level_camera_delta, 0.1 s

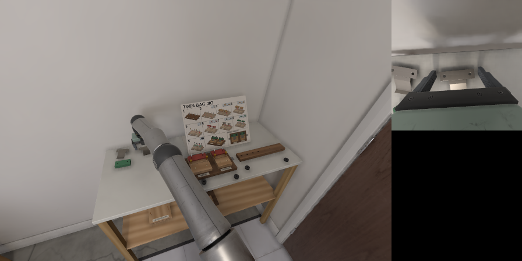R -311 657 731, -9 96 26, 94 0 33, 102. Base. Camera 677, 0 59 81, 100 0 0

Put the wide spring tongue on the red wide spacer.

R500500500
